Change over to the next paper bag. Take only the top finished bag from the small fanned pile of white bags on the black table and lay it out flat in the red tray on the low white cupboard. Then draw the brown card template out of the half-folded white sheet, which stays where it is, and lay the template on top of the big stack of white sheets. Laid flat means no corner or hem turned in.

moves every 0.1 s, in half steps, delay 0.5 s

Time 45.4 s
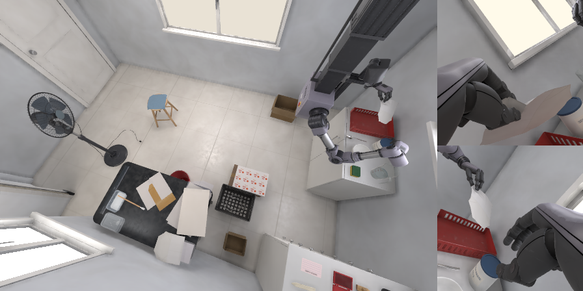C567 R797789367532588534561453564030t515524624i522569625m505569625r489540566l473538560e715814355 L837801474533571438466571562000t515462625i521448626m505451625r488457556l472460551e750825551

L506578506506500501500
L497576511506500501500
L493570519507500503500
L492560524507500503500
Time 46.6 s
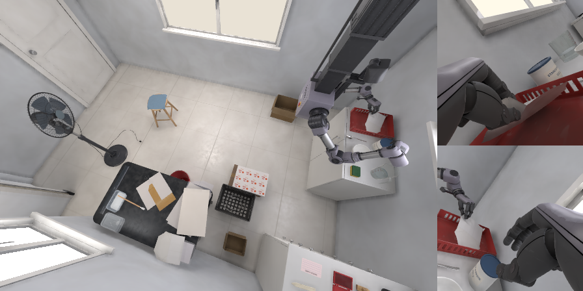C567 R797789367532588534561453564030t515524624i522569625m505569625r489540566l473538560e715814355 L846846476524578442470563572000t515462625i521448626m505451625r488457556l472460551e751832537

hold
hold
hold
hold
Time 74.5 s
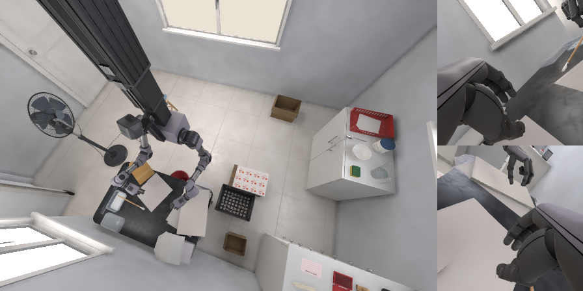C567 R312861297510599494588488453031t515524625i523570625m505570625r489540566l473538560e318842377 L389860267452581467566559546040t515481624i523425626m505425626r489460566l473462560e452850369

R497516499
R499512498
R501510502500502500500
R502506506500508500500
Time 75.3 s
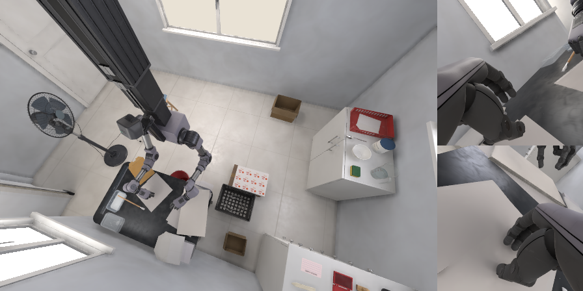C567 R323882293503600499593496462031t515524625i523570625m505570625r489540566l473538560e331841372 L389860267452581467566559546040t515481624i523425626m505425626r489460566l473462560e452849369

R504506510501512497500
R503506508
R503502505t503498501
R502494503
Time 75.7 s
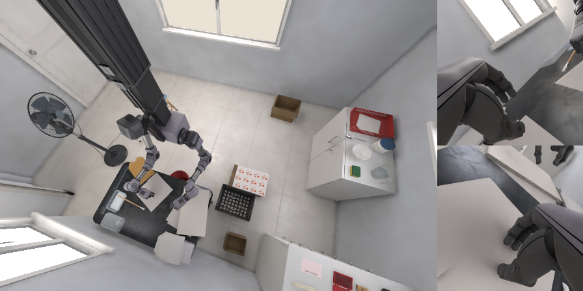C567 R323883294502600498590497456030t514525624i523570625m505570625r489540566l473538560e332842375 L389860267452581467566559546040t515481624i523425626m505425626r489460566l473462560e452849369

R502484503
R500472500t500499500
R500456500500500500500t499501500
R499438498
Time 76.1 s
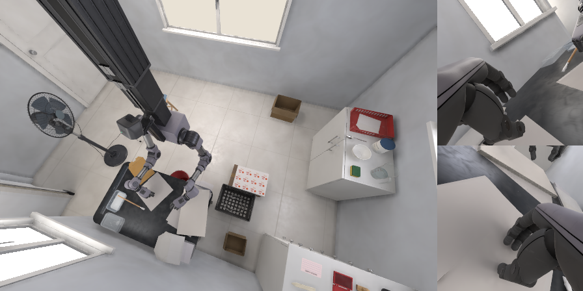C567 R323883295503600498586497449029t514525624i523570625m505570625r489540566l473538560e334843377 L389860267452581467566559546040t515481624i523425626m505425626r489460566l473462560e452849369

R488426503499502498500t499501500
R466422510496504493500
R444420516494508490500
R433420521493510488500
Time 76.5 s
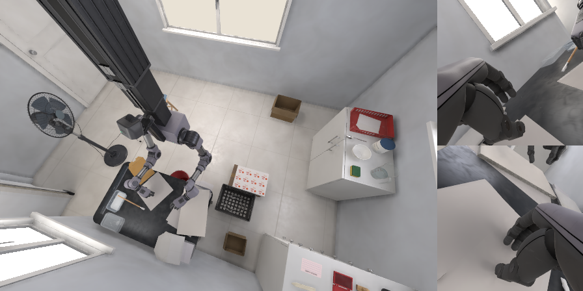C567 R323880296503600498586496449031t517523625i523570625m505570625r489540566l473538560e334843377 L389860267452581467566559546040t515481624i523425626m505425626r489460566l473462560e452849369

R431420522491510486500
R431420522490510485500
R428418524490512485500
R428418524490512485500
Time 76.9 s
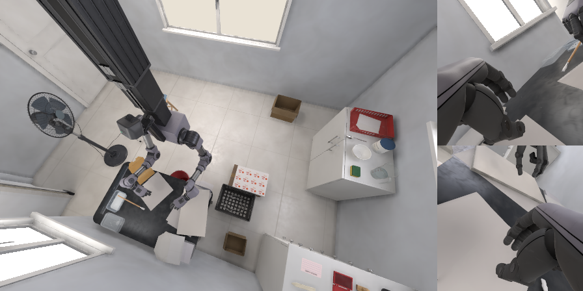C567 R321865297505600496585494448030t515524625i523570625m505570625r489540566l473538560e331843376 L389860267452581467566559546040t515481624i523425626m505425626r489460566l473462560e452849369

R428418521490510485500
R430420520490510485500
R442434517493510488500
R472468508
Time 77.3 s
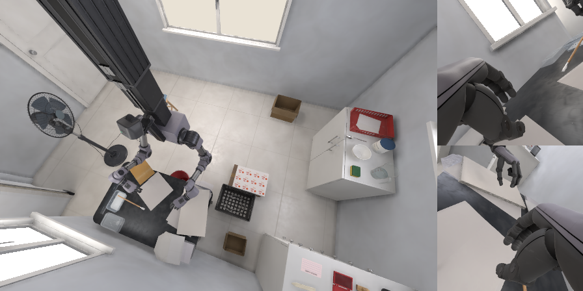C567 R307848301513599489580484443030t515524625i523570625m505570625r489540566l473538560e308842382 L389860267452581467566559546040t515481624i523425626m505425626r489460566l473462560e452849369

R496494500
hold
hold
hold
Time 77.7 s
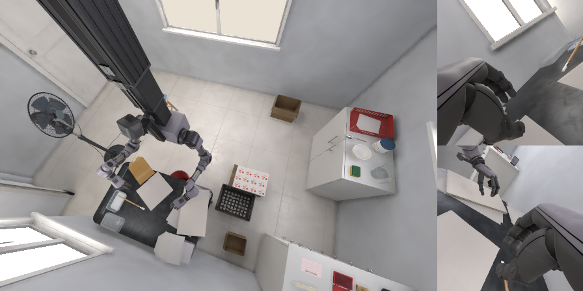C567 R293831305521596482574472438030t515524625i523570625m505570625r489540566l473538560e281832394 L389860267452581467566559546040t515481624i523425626m505425626r489460566l473462560e452849369

hold
R497500499
hold
R497500499
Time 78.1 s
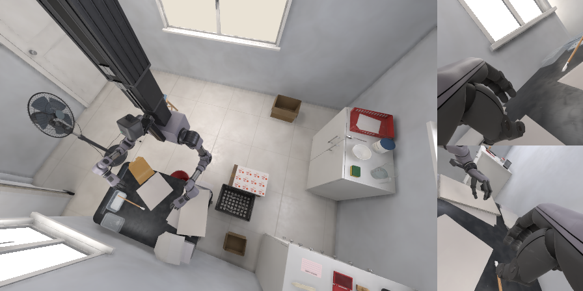C567 R290827306523595480571469437030t515524625i523570625m505570625r489540566l473538560e275829398 L389860267452581467566559546040t515481624i523425626m505425626r489460566l473462560e452849369

hold
hold
hold
B498497501
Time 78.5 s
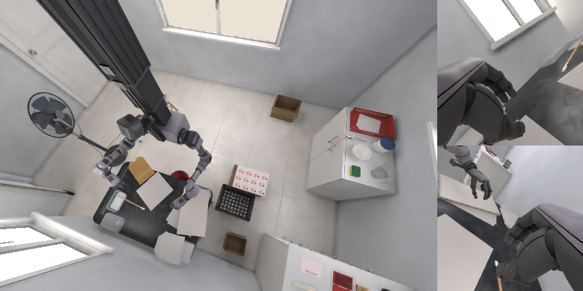C567 R289827306523595480571469437030t515524625i523570625m505570625r489540566l473538560e275828398 L389860267452581467566559546040t515481624i523425626m505425626r489460566l473462560e452849369

B494492502
B490485503
B485478504
B481472505
B477466506
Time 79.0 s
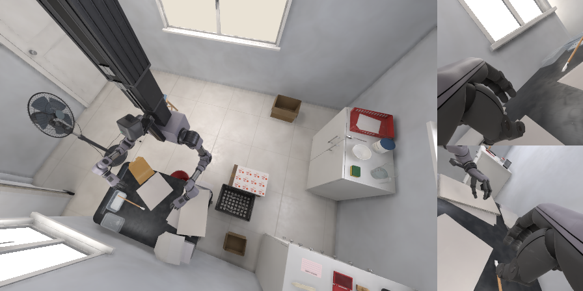C567 R289827306523595480571469437030t515524625i523570625m505570625r489540566l473538560e275828398 L389860267452581467566559546040t515481624i523425626m505425626r489460566l473462560e452849369

B474460507
B471456508
B468451509
B465447510
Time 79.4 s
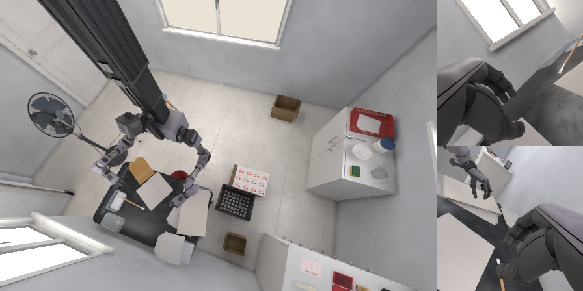C567 R286827311523595480572469438030t515524625i523570625m505570625r489540566l473538560e271828402 L386860272452581466566559547040t515481624i523425626m505425626r489460566l473462560e449849375

B463444511
B461441511
B459439511
B459439511
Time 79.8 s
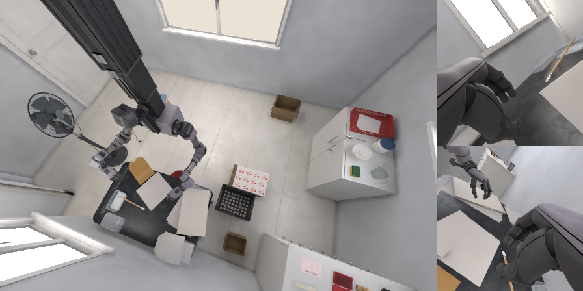C567 R276827323524595480573469439030t515524625i523570625m505570625r489540566l473538560e260828415 L377860287453581465565559548040t515481624i523425626m505425626r489460566l473462560e438849391

B458437512
B459437512
B459437512
B460440511
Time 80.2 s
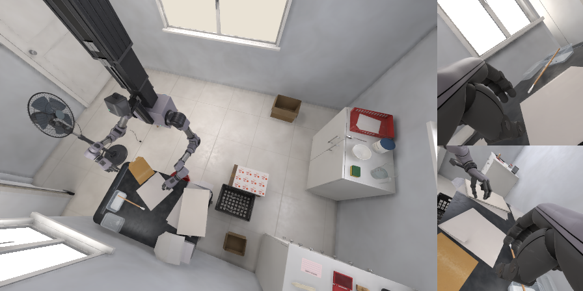C567 R262827342524595481575469441030t515524625i523570625m505570625r489540566l473538560e243828432 L364860309454581464564559550040t515481624i523425626m505425626r489460566l473462560e421849414

B461441511
B463444510
B465447510
B467451509
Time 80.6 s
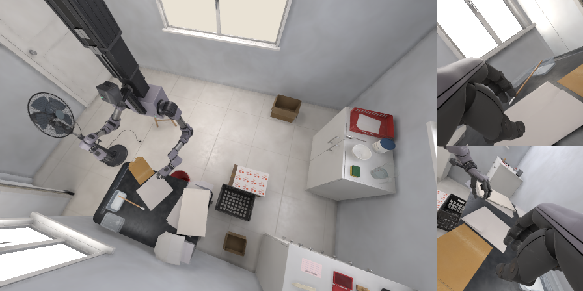C567 R245827363525595482577469444030t515524625i523570625m505570625r489540566l473538560e223828452 L348860333455581462562559552040t515481624i523425626m505425626r489460566l473462560e402849440

B470455509
B474460507
B478466506
B481472505
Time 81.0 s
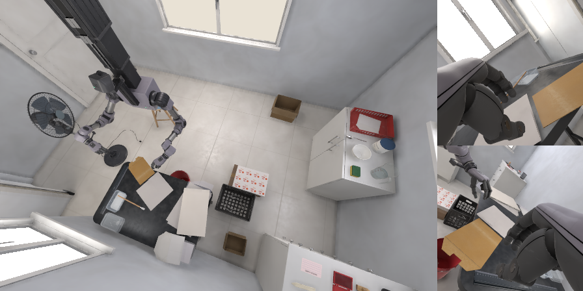C567 R228827382525595483579469446030t515524625i523570625m505570625r489540566l473538560e204828470 L332860355456581461560559554040t515481624i523425626m505425626r489460566l473462560e383849464

B485478505
B489484503
B494490502
hold
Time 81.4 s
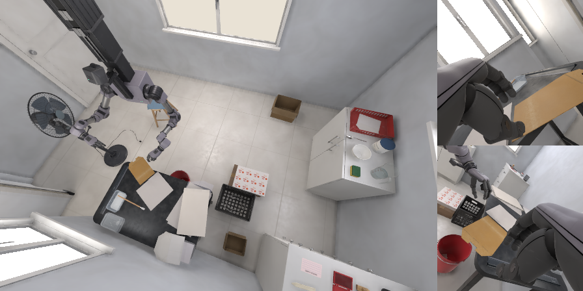C567 R215827396526595484580469448030t515524625i523570625m505570625r489540566l473538560e188828484 L320861372457581460559559556040t515481624i523425626m505425626r489460566l473462560e367849482

hold
hold
hold
hold
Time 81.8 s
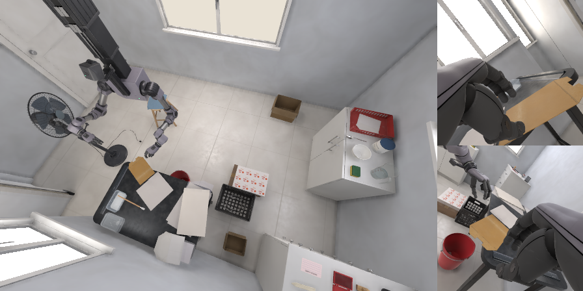C567 R208827403526595484581469449030t515524625i523570625m505570625r489540566l473538560e180828491 L313860381458581459558559556040t515481624i523425626m505425626r489460566l473462560e359849491

hold
hold
L493530493493500507500
L486560485485502517500
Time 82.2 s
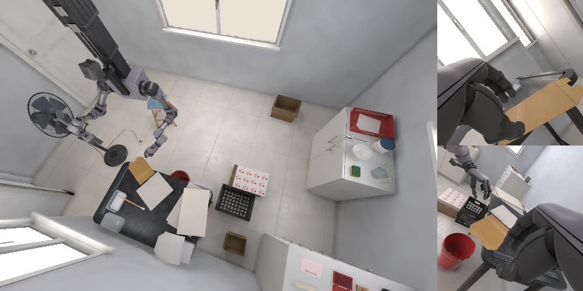C567 R208827403526595484581469449030t515524625i523570625m505570625r489540566l473538560e179828491 L313860381458581459558559556040t515481624i523425626m505425626r489460566l473462560e359849492

L484576482481502519500
L487574480480500520500
L487574480480500520500
L484572479481500519500
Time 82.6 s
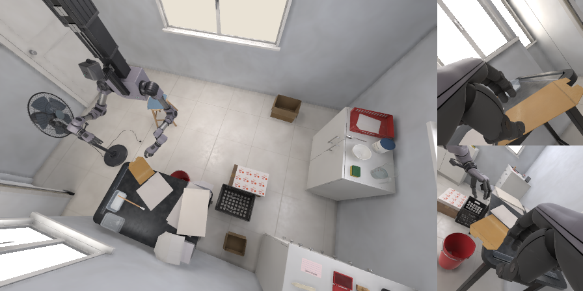C567 R207827403526595484581469449030t515524625i523570625m505570625r489540566l473538560e179828491 L313860381458581459558559556040t515481624i523425626m505425626r489460566l473462560e359849492

L481552477485500514500
L477532474492500510500
L473516472496502505500
L471506473
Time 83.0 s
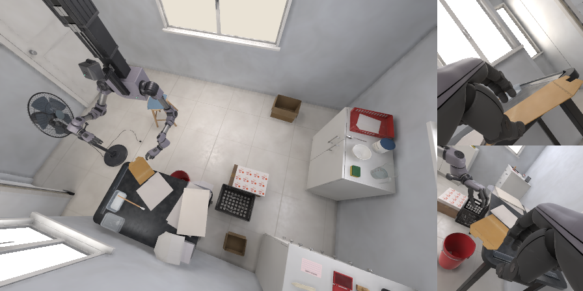C567 R207827403526595484581469449030t515524625i523570625m505570625r489540566l473538560e179828491 L309874377448570451551572548040t515481624i523425626m505425626r489460566l473462560e360849490

L471500473
L471500473
L470500471
L471500473t500497500i500503500m500502500
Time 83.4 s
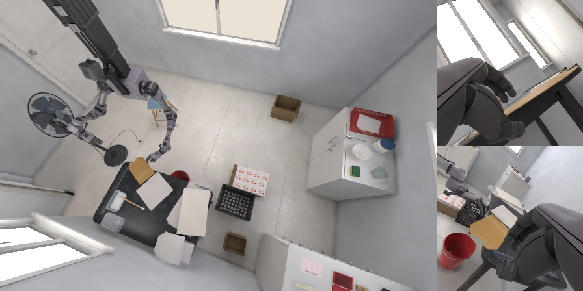C567 R207827403526595484581469449030t515524625i523570625m505570625r489540566l473538560e179828491 L305885372441558444542581540040t515481624i523425626m505425626r489460566l473462560e358848481

L480498484t501496499i500503499
L494496494t501491499i500506499m500504499r500500498l500500498
L501496502t500498500i500504500m500503500r500500501l500501500
L501496502i500501500m500501500r500500501
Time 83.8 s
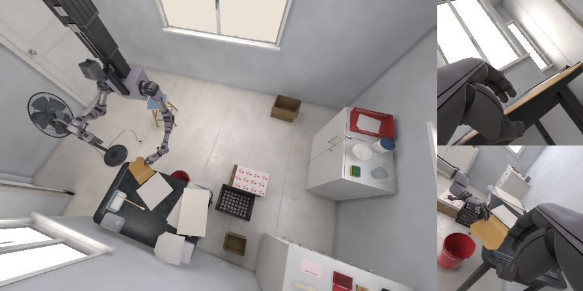C567 R207827403526595484581469449030t515524625i523570625m505570625r489540566l473538560e179828491 L299885367440557444542582539040t515481624i523425626m505425626r489460566l473462560e353848475

L500496500t500496499i500503499m500504499r500500499l500500499
L500496500t500499500i500502500m500502500r500500499l500499500
L500496500t500497500i500504500m500505500r500500499
L500496500r500500501l500500501
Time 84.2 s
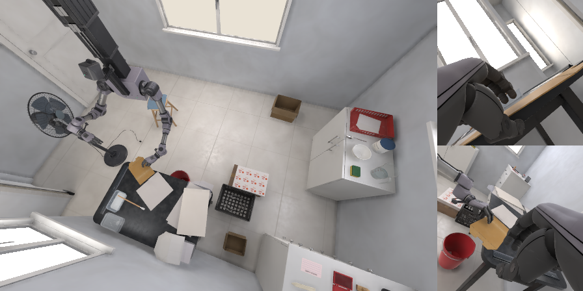C567 R207827403526595484581469449030t515524625i523570625m505570625r489540566l473538560e179828491 L295885363440557444542582539033t515477624i523429625m505428625r489460566l473462559e349847471

L500496500t500497500i500504500m500505500
L500494500t500497500i500504500m500505500
L500492500t500497500i500504500m500505500
L500488500t500496500i500504500m500505500
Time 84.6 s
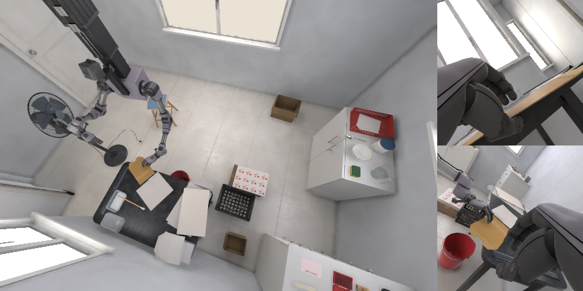C567 R207827403526595484581469449030t515524625i523570625m505570625r489540566l473538560e179828491 L295884363440557444542582539026t515473623i522432625m505431625r489460565l473462558e349847471

L499486498i500504500m500505500
L499486498t500497500i500504500m500505500
L500486500t500497500i500504500m500505500
L500488500t500496500i500504500m500505500
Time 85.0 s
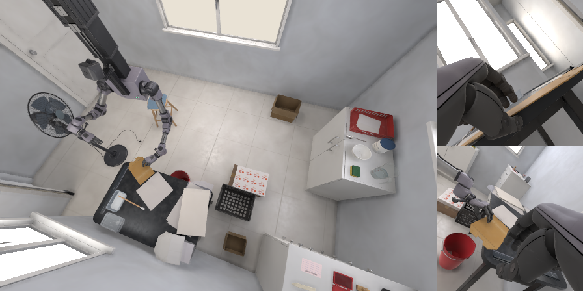C567 R207827403526595484581469449030t515524625i523570625m505570625r489540566l473538560e179828491 L295883363440558444542582539020t515472624i522436625m505436625r489460566l473462559e349847472

L500492500t500496500i500505500m500505500
Lt500496500i500505500m500504500
Lt500501500m500501500
Lt501494498i500502499m500503498r500500499l500500499
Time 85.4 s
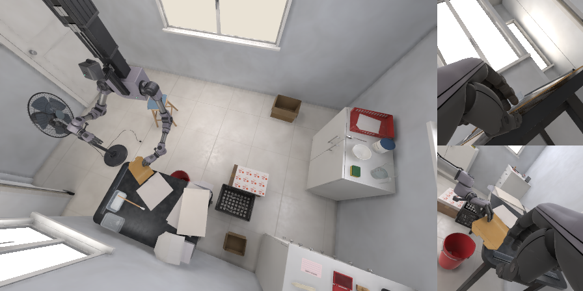C567 R207827403526595484581469449030t515524625i523570625m505570625r489540566l473538560e179828491 L295881363440557444542582539012t515468624i521441625m505442625r489460566l473462559e349847473

Lt501487495i500504497m500506496r500500497l500500497
Lt502482494i500506497m500508496
Lt501485495m500508496r500500497
Lt501487496r500500497l500500498
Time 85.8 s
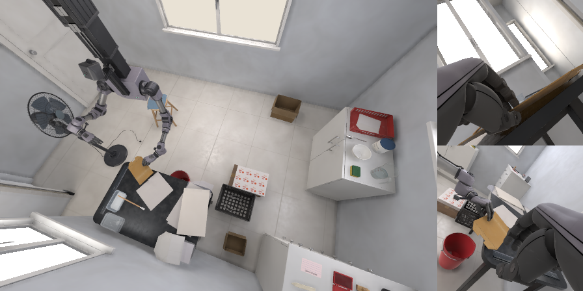C567 R207827403526595484581469449030t515524625i523570625m505570625r489540566l473538560e179828491 L295879363440557444542582539004t515465624i521446625m505447626r489460566l473462559e349848473

L501498502m500509495l500500498
L502474506r500500497l500500498
L504450510r500499497l500500498
L503436512
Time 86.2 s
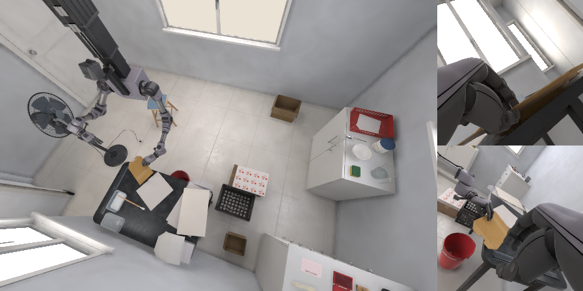C567 R207827403526595484581469449030t515524625i523570625m505570625r489540566l473538560e179828491 L295879363440557444542582539000t515462623i521448624m505447625r489460563l473462557e349848473

L504432510t502488496i499507497m500509496r500499497l500499498
L506426506502500499500
L508422502503502498500
L511416498502504496500r500499499l500499499
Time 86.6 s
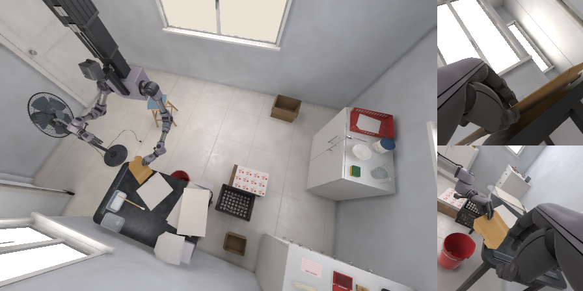C567 R207827403526595484581469449030t515524625i523570625m505570625r489540566l473538560e179828491 L295875363440557444542582539000t515461623i521448625m505448625r489460560l473462555e350848474

L510416494504504495500
L512412493504504495500
L510412494504506495500t501489496r500499500l500499499
L510412494504506495500
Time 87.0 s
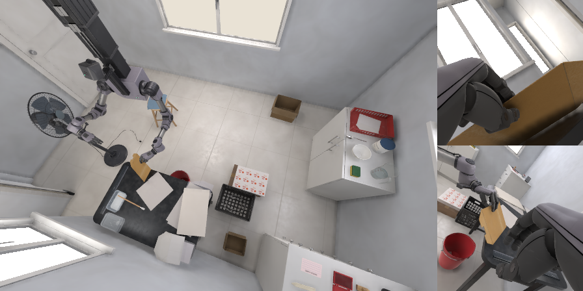C567 R207827403526595484581469449030t515524625i523570625m505570625r489540566l473538560e179828491 L296861365441558445543581540000t515460623i521448624m505449625r488459557l473462552e349849480

L512420493505504497500
L508448495
L502482499500502500500
hold
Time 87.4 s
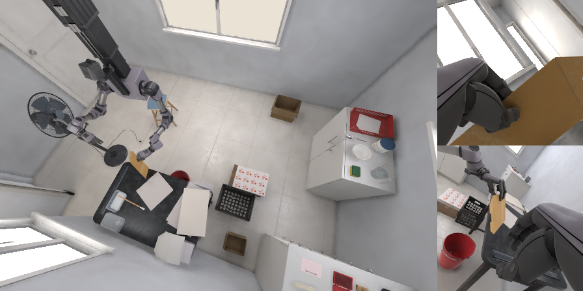C567 R207827403526595484581469449030t515524625i523570625m505570625r489540566l473538560e179828491 L299844365441562448547579541000t516460623i521448625m505450625r488458556l472461552e350849477

hold
hold
hold
L500500500
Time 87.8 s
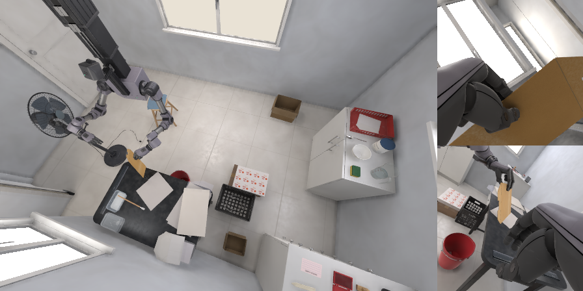C567 R207827403526595484581469449030t515524625i523570625m505570625r489540566l473538560e179828491 L301830363441565451550576541000t516460623i521448625m505450625r488457556l472460551e352847471

L499500498
hold
hold
hold
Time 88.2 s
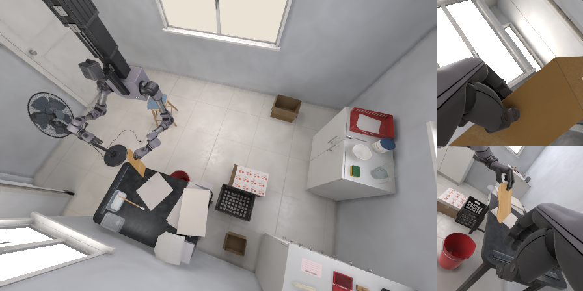C567 R207827403526595484581469449030t515524625i523570625m505570625r489540566l473538560e179828491 L300830364441564451550577541000t516460623i521448625m505450625r488457556l472460551e352846470

hold
B501503500
B503508499
B506514498
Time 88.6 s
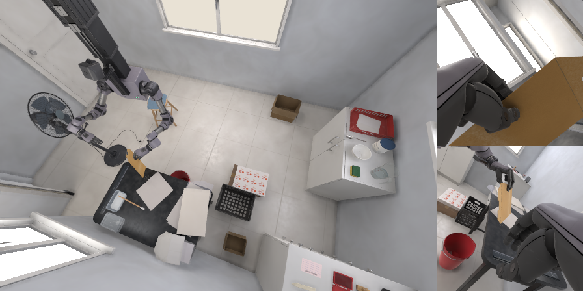C567 R207827403526595484581469449030t515524625i523570625m505570625r489540566l473538560e179828491 L300830363441564451550577541000t516460623i521448625m505450625r488457556l472460551e352846470

Lt500489496i499508497 B509520498
L503498498 B512525497
B514531496
B515536496
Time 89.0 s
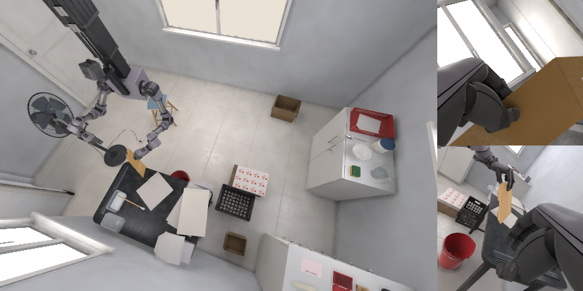C567 R208827403526595484581469449030t515524625i523570625m505570625r489540566l473538560e179828491 L300831363441564452550577541000t516460623i521448625m505450625r488457556l472460551e352846470

B518541495
B520546494
B522550494
B524555494
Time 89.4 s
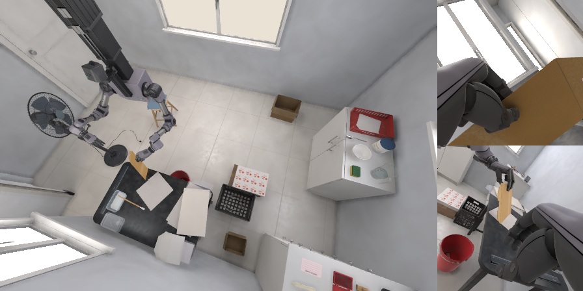C567 R215827398526595484580469449030t515524625i523570625m505570625r489540566l473538560e186828487 L308830358440564452550577540000t515460623i521448625m505450625r488457556l472460551e359846465

B525557493
B526560493
B528564492
B529565492
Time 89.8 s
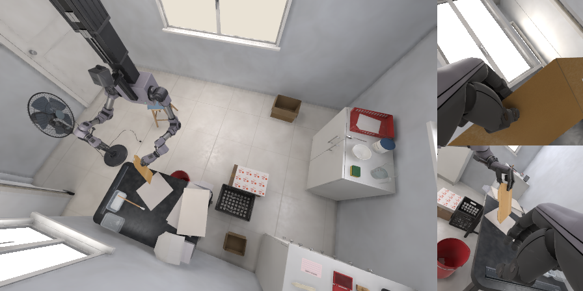C567 R229827389526595483579469448030t515524625i523570625m505570625r489540566l473538560e200828479 L321830347440564453551577540000t515460623i521448625m505450625r488457556l472460551e373846454

B530568492
B531569492
B531569492
B532571492
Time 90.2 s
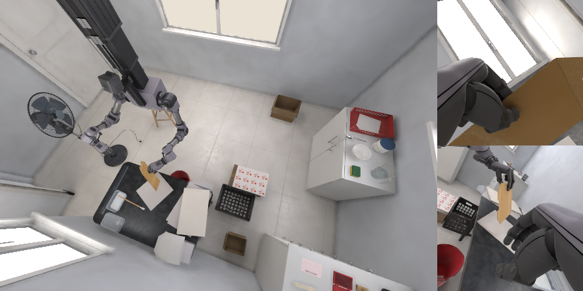C567 R248827376525595483578469446030t515524625i523570625m505570625r489540566l473538560e221828466 L340830332439564454551577539000t515460623i521448625m505450625r488457556l472460551e393846438

B531570492
B530569492
B531570491
B530568492
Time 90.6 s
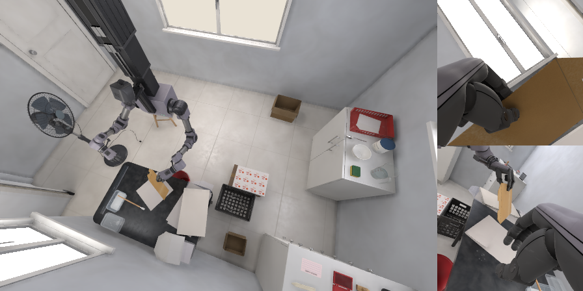C567 R271827359525595482577469444030t515524625i523570625m505570625r489540566l473538560e245828451 L361830313438564455552577537000t515460623i521448625m505450625r488457556l472460551e417846419

B529566492
B528564492
B526559493
B525557493
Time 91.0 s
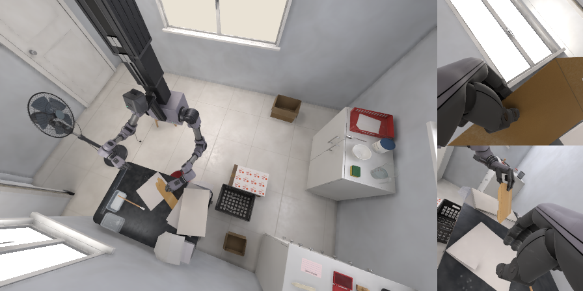C567 R293827342525595482576469442030t515524625i523570625m505570625r489540566l473538560e270828434 L382830294437564457553577536000t515460623i521448625m505450625r488457556l472460551e441846398

B524554494
B522549494
B520546495
B518541495
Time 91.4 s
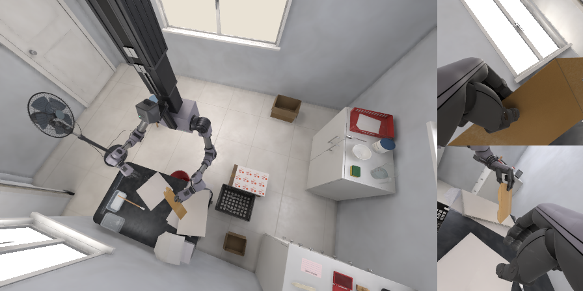C567 R314827325524595481574469441030t515524625i523570625m505570625r489540566l473538560e293828417 L402830275436564458554577535000t515460623i521448625m505450625r488457556l472460551e463846377

B516536496
B513529496
Lt500490497 B511525497
B508519498
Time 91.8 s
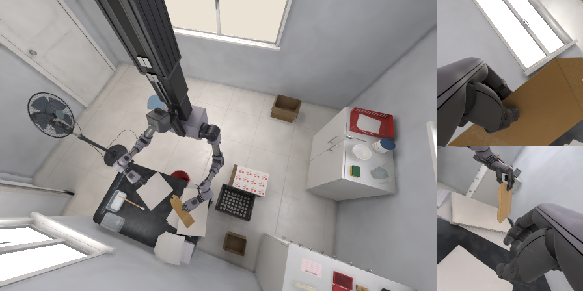C567 R330827311524595480573469439030t515524625i523570625m505570625r489540566l473538560e312828404 L417830259435564460555577534000t515460623i521448625m505450625r488457556l472460551e481846360

B506514499
B503507499
hold
hold
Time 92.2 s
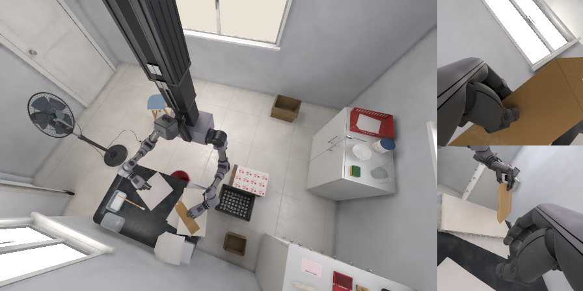C567 R341827302524595480573469438030t515524625i523570625m505570625r489540566l473538560e324828394 L427830249434564460555577533000t515460623i521448625m505450625r488457556l472460551e493846349

hold
hold
hold
hold
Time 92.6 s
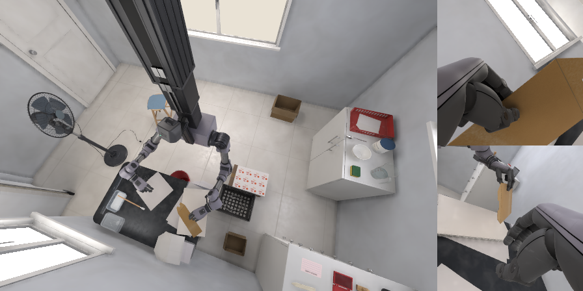C567 R345827299524595480572469438030t515524625i523570625m505570625r489540566l473538560e329828390 L431830246434564461555577533000t515460623i521448625m505450625r488457556l472460551e497846344

hold
L494510506500516500500
L490520514500532500500
L489524516500542500500
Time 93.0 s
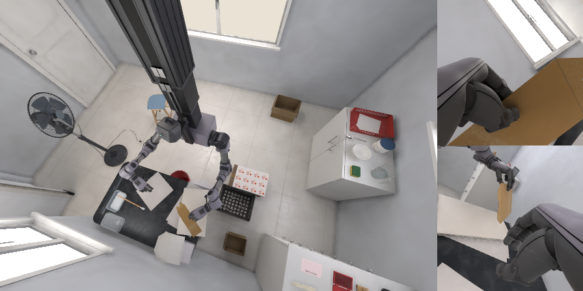C567 R344827299524595480572469438030t515524625i523570625m505570625r489540566l473538560e329828390 L431830246434564461555577533000t515460623i521448625m505450625r488457556l472460551e497846344

L487524517500542500500
L486526518500542500500
L485526517500542500500
L486524516500542500500
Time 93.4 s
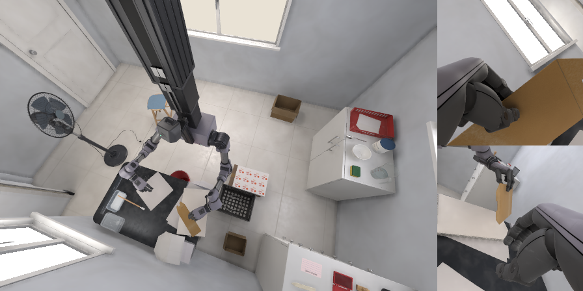C567 R344827299523595480572469438030t515524625i523570625m505570625r489540566l473538560e329828390 L429832247432564465557577529000t515460623i521448625m505450625r488457556l472460551e498846343

L488524515500540500500
L490530514500534500500
L492538510501524502500
L497544507
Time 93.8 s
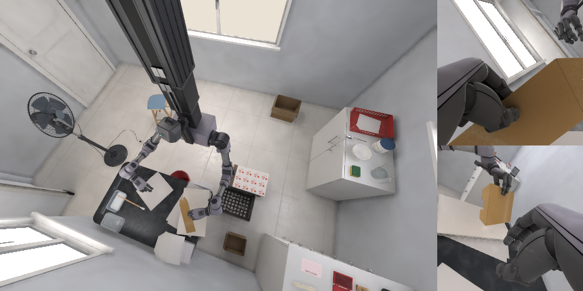C567 R344827299523595480572469438030t515524625i523570625m505570625r489540566l473538560e329828390 L426837252425564486563577511000t515460623i521448625m505450625r488457556l472460551e502842335

L504548502
L519544500
L529536498
L536532496499500498500
